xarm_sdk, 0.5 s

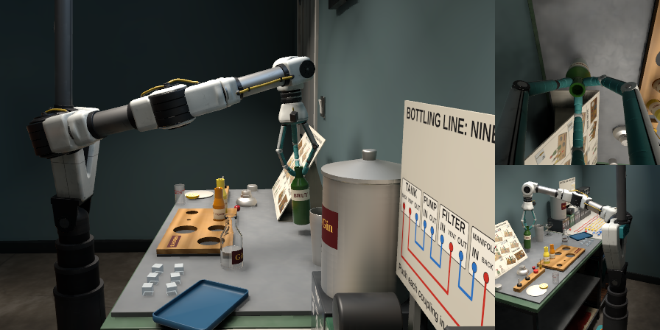R 740 -135 200, 10 0 -99, -84 54 -9, 18, tips 0 -16 198, 14 9 199, -12 8 198. Base. Camera 616 -1453 481, -2 98 -19, 100 2 -2
arm.set_servo_cartesian([740.3, -135.3, 199.7, -175.1, 3.5, -122.5])
arm.set_gripper_position(89)
arm.move_thumb(0.0, -15.6, 198.2)
arm.move_index(13.6, 8.6, 199.1)
arm.move_middle(-12.2, 8.4, 198.4)
base.move(0.0, 0.0, 0.0)

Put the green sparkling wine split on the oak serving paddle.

arm.set_servo_cartesian([607.4, -145.6, 216.4, -176.8, 3.2, -122.5])
arm.set_gripper_position(173)
arm.move_thumb(0.0, 14.1, 185.6)
arm.move_index(-24.4, -17.4, 177.1)
arm.move_middle(24.9, -13.3, 177.7)
